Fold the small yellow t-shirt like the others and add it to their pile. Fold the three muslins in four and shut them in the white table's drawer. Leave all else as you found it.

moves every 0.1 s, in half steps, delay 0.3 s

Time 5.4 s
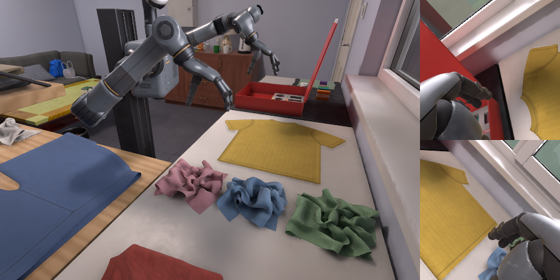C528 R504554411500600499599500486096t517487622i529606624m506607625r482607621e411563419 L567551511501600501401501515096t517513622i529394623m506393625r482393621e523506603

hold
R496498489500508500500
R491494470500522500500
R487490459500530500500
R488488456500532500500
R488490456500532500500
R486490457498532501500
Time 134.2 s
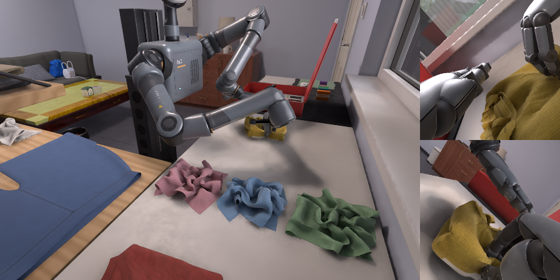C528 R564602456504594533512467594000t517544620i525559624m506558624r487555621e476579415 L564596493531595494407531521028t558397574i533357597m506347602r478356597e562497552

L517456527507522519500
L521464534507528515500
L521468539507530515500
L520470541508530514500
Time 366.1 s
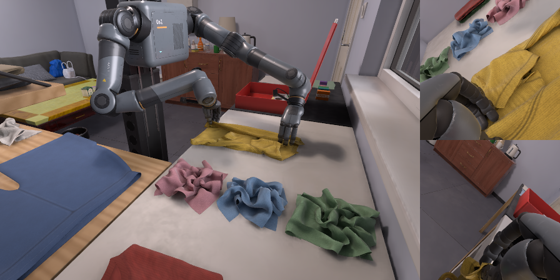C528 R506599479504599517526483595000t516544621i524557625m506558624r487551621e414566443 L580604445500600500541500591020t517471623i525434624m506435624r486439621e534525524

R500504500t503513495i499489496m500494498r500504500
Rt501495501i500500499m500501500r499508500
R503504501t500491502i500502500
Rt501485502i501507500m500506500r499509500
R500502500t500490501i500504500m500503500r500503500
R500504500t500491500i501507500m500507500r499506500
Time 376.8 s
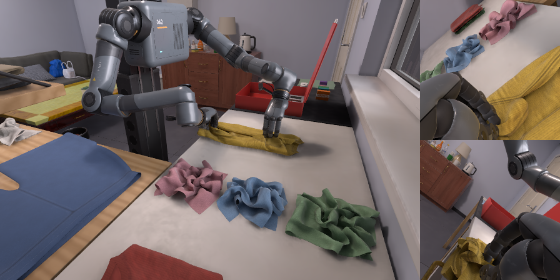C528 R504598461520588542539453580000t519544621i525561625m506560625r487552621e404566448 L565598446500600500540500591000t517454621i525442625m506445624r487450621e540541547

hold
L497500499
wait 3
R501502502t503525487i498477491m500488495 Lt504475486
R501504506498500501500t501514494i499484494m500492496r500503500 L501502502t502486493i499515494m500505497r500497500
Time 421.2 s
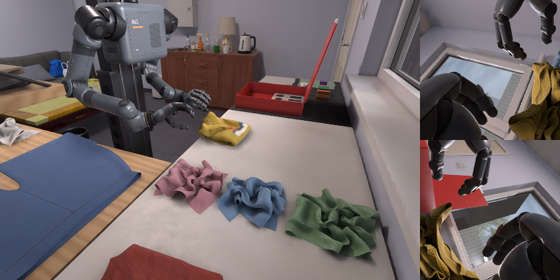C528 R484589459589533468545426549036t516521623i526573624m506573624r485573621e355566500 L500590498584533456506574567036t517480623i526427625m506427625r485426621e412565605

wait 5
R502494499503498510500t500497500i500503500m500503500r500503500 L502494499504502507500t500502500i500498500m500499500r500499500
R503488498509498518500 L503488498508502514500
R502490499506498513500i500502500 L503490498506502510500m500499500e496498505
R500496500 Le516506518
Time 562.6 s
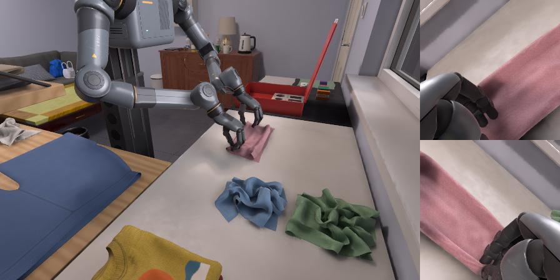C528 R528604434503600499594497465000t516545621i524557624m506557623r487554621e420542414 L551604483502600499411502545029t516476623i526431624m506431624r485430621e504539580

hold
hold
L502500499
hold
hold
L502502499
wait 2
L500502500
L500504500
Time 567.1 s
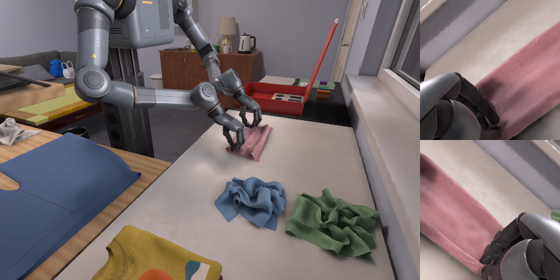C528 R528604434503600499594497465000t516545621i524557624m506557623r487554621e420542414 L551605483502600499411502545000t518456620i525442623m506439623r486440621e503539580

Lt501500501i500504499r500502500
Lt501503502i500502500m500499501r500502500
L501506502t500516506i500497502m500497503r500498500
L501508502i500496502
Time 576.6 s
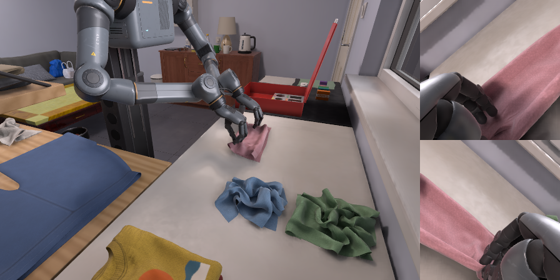C528 R530597434503600499594497465000t516545621i524557624m506557623r487553621e421541412 L551604483505600497411506545040t516482623i526426625m506425625r485425621e501540581

hold
Lt501496500i500502500m500501500r500505500
Lt501492499i500505499m500502499r501507500
Lt501487498i499507498m500504499
L501506502
Lt501485497i499507499m500504499r500502500
Lt501487497i499507499m500505499r500502500
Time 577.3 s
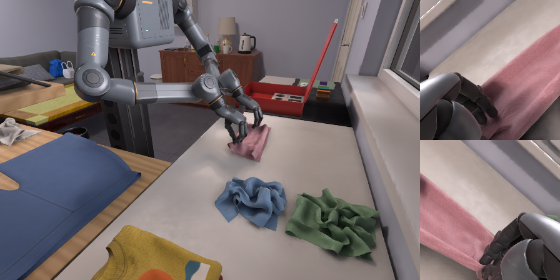C528 R530597434503600499594497465000t516545621i524557624m506557623r487553621e421541412 L551605483505600497411506545031t517477623i526430624m506427624r485431621e501540581

L500504500t501495499i500504500m500503500r500503500
L500504500t500502501m500502500r500504500
L498506501t499505502i500499501m500501501r500504500
L498508501t499505502i500498501
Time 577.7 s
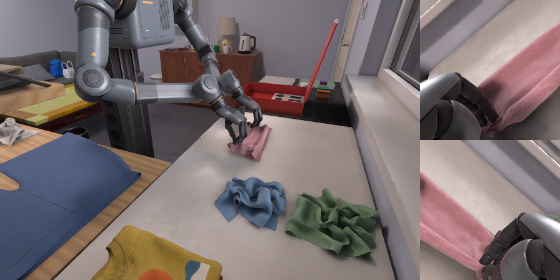C528 R530597434503600499594497465000t516545621i524557624m506557623r487553621e421541412 L551605484506600497411507545011t518462620i525438623m506432623r486434621e501540581

Lt499506502r500502500
Lt499507502r500502500
Lr500501500
Lt499509503i500497501m500499501r500497500
Lt499511503i500495501m500498501r499493500
Li500495501m500497501r499493500
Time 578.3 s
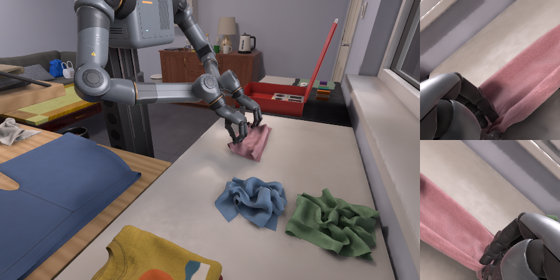C528 R530597434503600499594497465000t516545621i524557624m506557623r487553621e421541412 L552605483506600496411507545013t518464621i525437624m506433624r486438621e501540581

L497508502t499513502i500496500
Lt499514502m500497500r500498500
Lt499515502m500498500
Lt499515502
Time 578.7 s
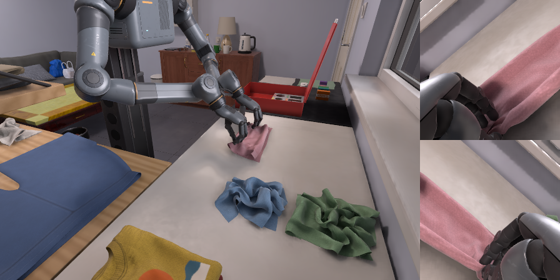C528 R530597434503600499594497465000t516545621i524557624m506557623r487553621e421541412 L551605483506600496411507545019t517467622i525432625m506431624r485431621e501540581

Lt499505502i500501500m500501500r500504500
L498510504t500494499i500505499m500503499r500505500
L498510504t501483496i499510498m500506499
L499508503t502478493i499513497m500507498
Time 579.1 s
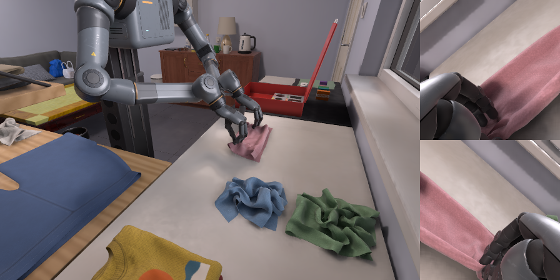C528 R530597434503600499594497465000t516545621i524557624m506557623r487553621e421541412 L551605483506600496411507545026t517472622i526431624m506430624r485431621e501540581

Lt503476491i499513496m500508498r500502500
L501504502t501487495r500503500
L499504503t501495499i500505499m500503500r500504500
L499506503t500500501i500502500m500501501
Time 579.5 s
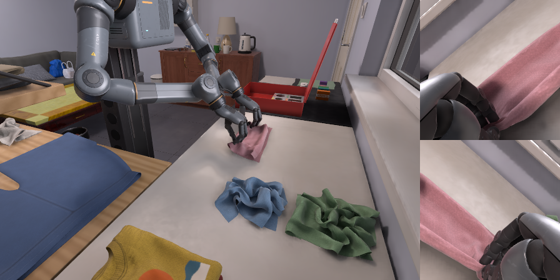C528 R530597434503600499594497465000t516545621i524557624m506557623r487553621e421541412 L551605483506600497411507545001t518456619i525441622m506437623r486436621e501541581

Lt500503502i500501501r500503500
Lt500504502i500500501r500503500
L498508501t500505502i500499501
Lt500505502r500502500
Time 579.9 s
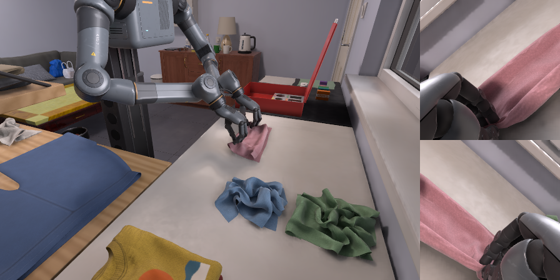C528 R530597434503600499594497465000t516545621i524557624m506557623r487553621e421541412 L551605483506600496411507545002t518459621i525442623m506438623r486441621e501540581

L499510503i500498501m500500501r500501500
Lt499507502i500497501m500499501r500498500
L499508503t499510502i500495501m500498501r500494500
Lt499511502r499494500
Lt499511502i500495501m500497501
Lt499512503r500498500
Lt499507502i500500501m500500501r500501500
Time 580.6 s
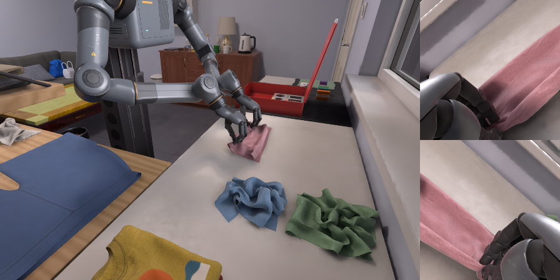C528 R530597434503600499594497465000t516545621i524557624m506557623r487553621e421541412 L552605483506600496411507545008t518462622i525438624m506438624r486438621e501540581

Lt499503501i500502499r500504500
L497508502t500497499i500506498m500502499r501506500
Lt500493499i499507498m500503499
Lt501488496i499508497m500504498r500503500
Lt502480492i499511496m500506498
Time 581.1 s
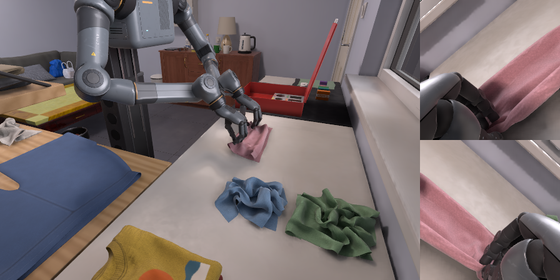C528 R530597434503600499594497465000t516545621i524557624m506557623r487553621e421541412 L552605483506600496411507545010t518464622i525438624m506437625r486439621e501540581

Lt503475487i499514494m500508497r500502500
L501506502t504475487i499515494r500501500
L499508503m500507498r500501500
Lt504477489i499515494r500501500
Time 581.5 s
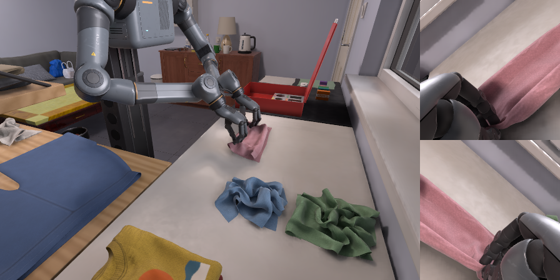C528 R530597434503600499594497465000t516545621i524557624m506557623r487553621e421541412 L551605483506600497411507545000t517458621i524443623m506441623r486442621e501541581

Lt504475487i499517493m500508497
Lt504474487r500502500
Li499518493m500508497
Lt505474486
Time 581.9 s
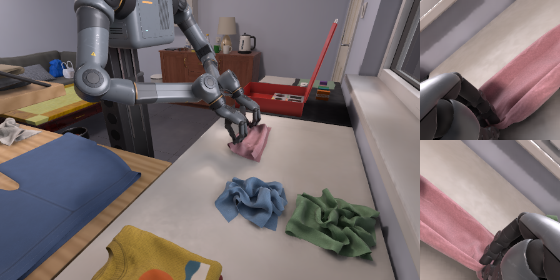C528 R530597434503600499594497465000t516545621i524557624m506557623r487553621e421541412 L551605483506600496411507545000t517457621i524443623m506442623r487445621e500541581

Lt505473486m500509497r500501500
L501508502i498519492r500501500
Lm500509496
L499508503t505472485m500509496r500501500
Lr500501500
Li498520491m500510496
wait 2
R503492498 L503494501
R505484497 L504480500
R505480497499500498500 L508468498501498502500t505471485r500501500
R505480497 L506464499
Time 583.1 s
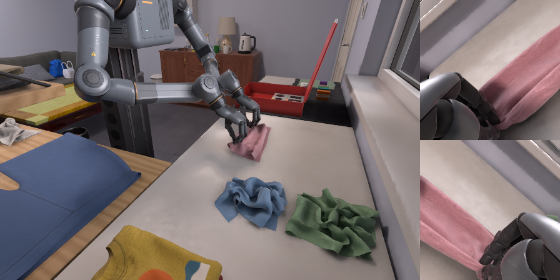C528 R530597434503600499594497465000t516545621i524557624m506557623r487553621e421541412 L551605483506600497411507545000t517457621i524443624m506443624r487447621e501540581

R505480497 L506464499503500501500
R505478497 L508466498t505471484i498521491
R505480497499500498500 L507468496501500502500m500510495
R503478498 L506468499
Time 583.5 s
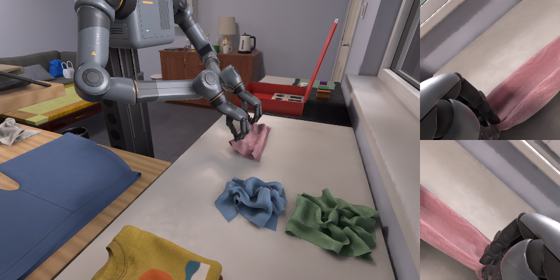C528 R531592433504600499594496465000t516545621i524557624m506557623r487553621e421540411 L553598483505600497411506544000t517457621i524443624m506443624r487448621e503539582

R500472500 L500462500r500501500
R497464502e502490487 L495458503e512488509
R492462502e499488487 L493458504
R492462502e498490489 L493460504
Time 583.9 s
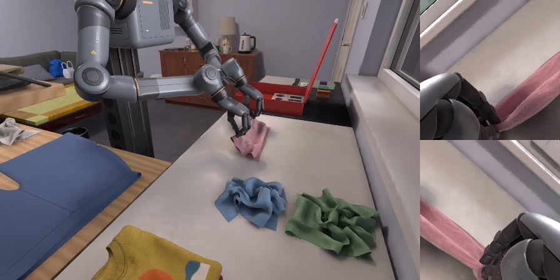C528 R532587432505600498594495465000t516545621i524557624m506557623r487553621e422539410 L554591483504600498411505544000t516457621i524443625m506443624r487448621e505537582

R492462502 L492460502
R494460501 L493460504
R494460501 L495458503
R492462502 L492458502
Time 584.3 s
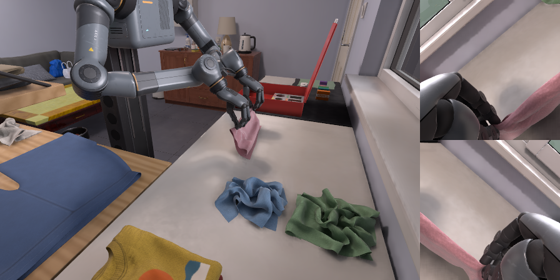C528 R531579433505600498594495465000t516545621i524557624m506557623r487553621e421537407 L552582483504600498411505544000t516457621i524443625m506443624r487449621e507535584

R492462502 L492458502
R494460501 L495458503
R494462501 L493460504
R494464501 L493462504
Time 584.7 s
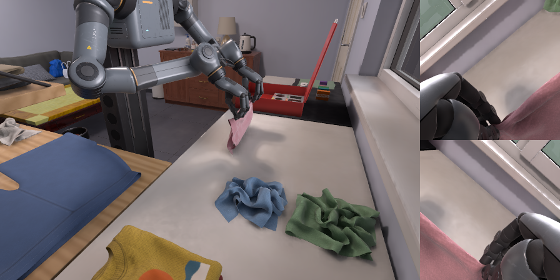C528 R529570434505600498594495465000t516545621i524557624m506557623r487553621e421536406 L551573484504600498411505544000t516457621i524443625m506443624r487449621e508534585

R496478500 L497476502
R498492501
hold
hold
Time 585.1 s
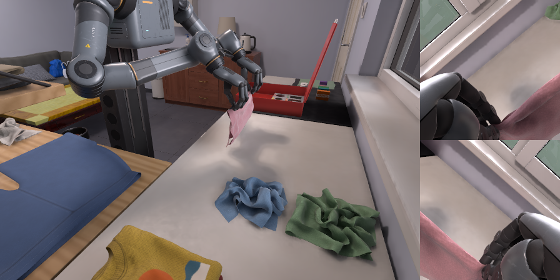C528 R528562434505600498594495465000t516545621i524557624m506557623r487553621e422535405 L550564485505600498410505544000t516457621i524443625m506443624r487449621e509532585

hold
R500500500500502500500
hold
hold
